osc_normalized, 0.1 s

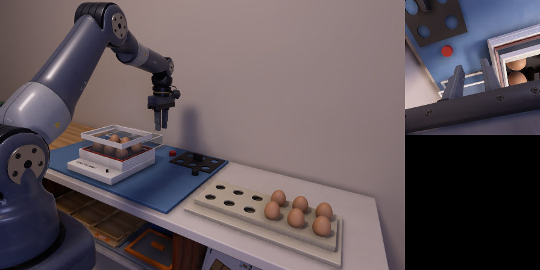R 648 111 153, -1 0 -100, -100 0 1, 30. Base. Camera -139 -481 426, 85 44 -29, 48 -88 6

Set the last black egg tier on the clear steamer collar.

[0.070, -0.143, -0.056, 0.000, 0.000, 0.000, 0.45, 0.000, 0.000, 0.000]
